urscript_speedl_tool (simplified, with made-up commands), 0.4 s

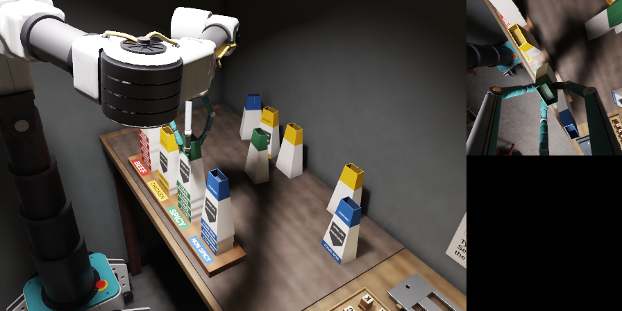R -93 556 827, -5 100 -1, 89 4 -45, 34, tips 0 -23 199, 23 12 200, -19 10 198. Base. Camera 1616, 2 58 82, 100 -3 0

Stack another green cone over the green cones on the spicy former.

speedl(in_tool([-0.002, 0.000, 0.001, 0.00, 0.00, 0.00]), a=5)
rq_move(227)
set_thumb([0.000, 0.000, 0.000])
set_index([0.012, 0.007, 0.005])
set_middle([-0.008, -0.004, 0.001])
set_base([0.000, 0.000, 0.000])
